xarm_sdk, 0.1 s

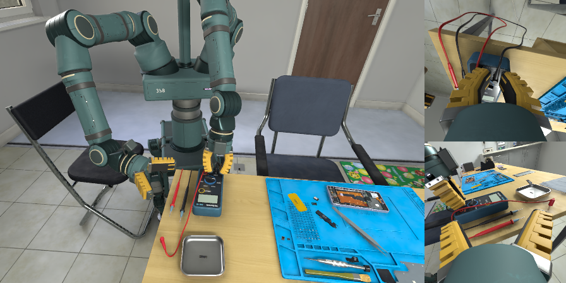R 651 -118 807, 51 84 -18, 85 -52 0, 87. L 616 34 800, 20 -12 -97, 25 97 -7, 18. Camera 1156 -97 1272, -81 17 -56, 18 98 4
right.set_servo_cartesian([651.1, -117.8, 807.2, 180.0, -79.7, 58.7])
right.set_gripper_position(848)
left.set_servo_cartesian([615.6, 34.1, 800.2, -175.8, 13.2, 166.5])
left.set_gripper_position(173)

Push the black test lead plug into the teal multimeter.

right.set_servo_cartesian([651.0, -117.7, 807.2, 179.9, -79.7, 58.7])
left.set_servo_cartesian([615.6, 34.1, 807.2, -175.9, 13.2, 166.5])
left.set_gripper_position(156)
